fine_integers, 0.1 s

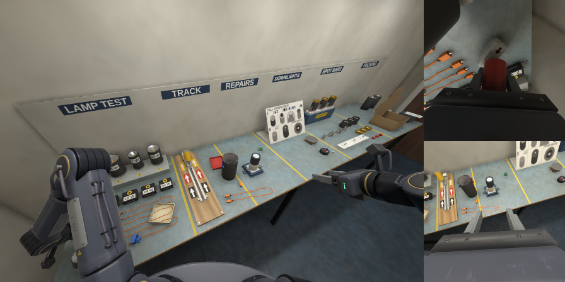R 359 -381 383, 72 15 -67, 21 -98 0, 55. L 310 569 71, 46 18 -87, 8 97 24, 46. Base. Camera 57 1 774, 78 0 -63, 0 -100 0
35934,-38126,38274,-27888,-2920,-12321,5473,30981,56917,7060,1866,26503,3034,4568,0,0,0

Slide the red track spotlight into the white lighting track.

35934,-38123,38277,-27882,-2914,-12318,5473,31041,56940,7104,1870,26490,3043,3568,1,-2,-3
